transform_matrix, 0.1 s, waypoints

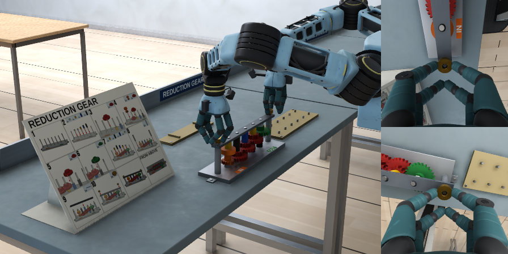R 456 -90 128, 0 0 -100, 21 -98 0, 19, tips 18 -17 131, 19 18 131, -19 7 127, -19 -6 127. L 475 249 128, 0 0 -100, -100 9 0, 19, tips 19 18 131, 19 -17 131, -19 -6 127, -19 6 127. Base. Camera -384 1598 733, 54 -77 -34, -82 -57 0
right matrix: 0.978 0.209 -0.001 0.456 0.209 -0.978 -0.001 -0.090 -0.001 0.001 -1.000 0.128; gripper: 0.019; thumb: 0.018 -0.017 0.131; index: 0.019 0.018 0.131; middle: -0.019 0.007 0.127; ring: -0.019 -0.006 0.127
left matrix: -0.086 -0.996 -0.002 0.475 -0.996 0.086 -0.001 0.249 0.001 0.002 -1.000 0.128; gripper: 0.019; thumb: 0.019 0.018 0.131; index: 0.019 -0.017 0.131; middle: -0.019 -0.006 0.127; ring: -0.019 0.006 0.127
base: 0.000 0.000 0.000

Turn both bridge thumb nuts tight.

right matrix: 0.996 -0.095 -0.003 0.456 -0.095 -0.996 -0.002 -0.084 -0.003 0.002 -1.000 0.128; gripper: 0.005; thumb: 0.019 -0.007 0.127; index: 0.019 0.003 0.125; middle: -0.019 0.004 0.126; ring: -0.019 -0.003 0.126
left matrix: -0.375 -0.927 0.004 0.480 -0.927 0.375 0.004 0.247 -0.005 -0.002 -1.000 0.128; gripper: 0.004; thumb: 0.019 0.008 0.128; index: 0.019 -0.002 0.125; middle: -0.019 -0.002 0.126; ring: -0.019 0.002 0.126
